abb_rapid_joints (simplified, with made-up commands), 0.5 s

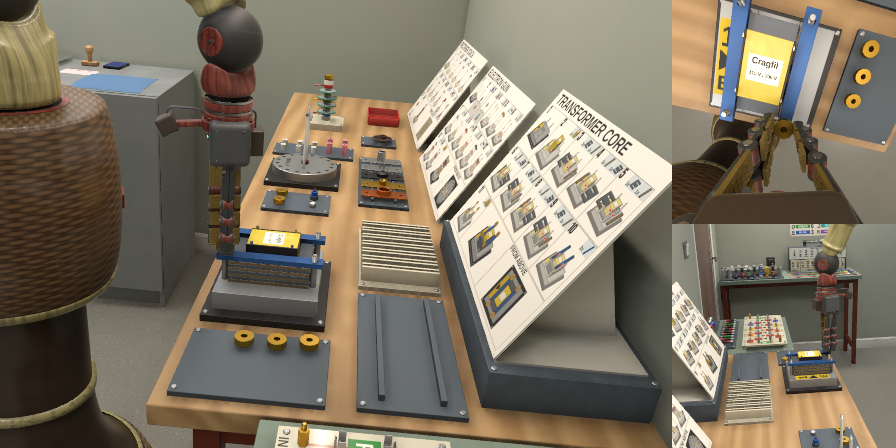R joints 52 15 32 109 0 24 -42, 312 -359 101, -1 1 -100, -16 -99 0, 24. Torso joints 303. Base. Camera 113 -1156 498, 39 83 -41, 92 -39 9
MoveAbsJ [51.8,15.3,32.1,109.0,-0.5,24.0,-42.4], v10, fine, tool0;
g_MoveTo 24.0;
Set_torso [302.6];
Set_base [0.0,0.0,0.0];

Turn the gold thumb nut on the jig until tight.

MoveAbsJ [51.9,15.3,32.2,108.6,-0.1,24.4,-17.3], v10, fine, tool0;
g_MoveTo 39.0;
Set_base [0.2,0.1,0.0];
